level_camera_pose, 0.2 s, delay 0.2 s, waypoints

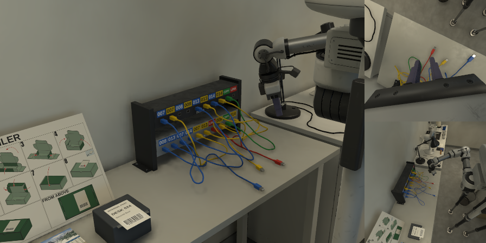R 320 490 1275, 29 96 7, -17 12 -98, 24. Camera 1457, -1 38 93, 100 3 0
R580622569529596507483512402024

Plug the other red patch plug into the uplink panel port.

R580635566531595493437515424024
